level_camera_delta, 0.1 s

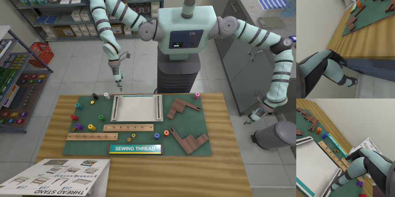R -193 649 456, 0 100 0, 5 0 -100, 54, tips 13 -7 104, 13 82 106, 5 36 63. L 591 850 287, 0 100 0, 66 0 75, 34, tips 13 -8 105, 13 -71 106, 5 -37 62. Base. Camera 913, -5 88 48, 100 5 0

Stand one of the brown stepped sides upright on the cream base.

R532506496500481500486t500510501i500491499m500500500 L500500500500500500499t500500500i500500500m500500499 B500500500
